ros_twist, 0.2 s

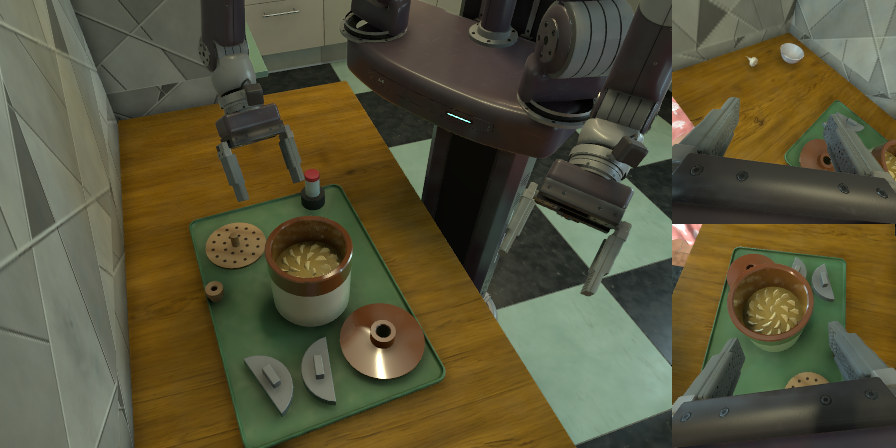R 420 -106 217, 24 64 -73, 97 -20 14, 94. L 345 321 297, 86 12 -50, 18 -98 7, 94. Base. Camera 798 385 779, -50 -46 -73, -67 74 0

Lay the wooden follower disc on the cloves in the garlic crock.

right_twist: {linear: {x: 0.000, y: -0.003, z: -0.079}, angular: {x: 0.00, y: 0.00, z: 0.00}}
right_gripper: {position: 0.094}
left_twist: {linear: {x: -0.003, y: 0.003, z: -0.079}, angular: {x: 0.00, y: 0.00, z: 0.00}}
left_gripper: {position: 0.094}
cmd_vel: {linear: {x: 0.000, y: 0.000}, angular: {z: 0.00}}
